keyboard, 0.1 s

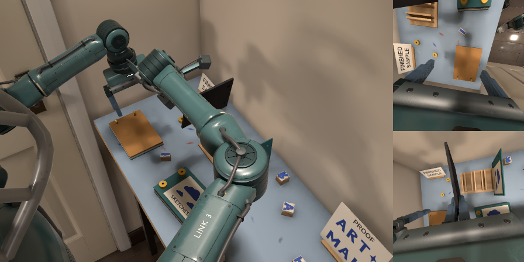R -39 771 749, 30 88 36, 60 12 -79, 5. L -181 828 819, 17 98 -5, -90 13 -41, 110. Base. Camera 978, -3 76 65, 100 4 0

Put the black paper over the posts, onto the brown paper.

R> d4 r10 s7 i1 q3 j3 x5 L> d11 r19 s6 k1 e2 l3
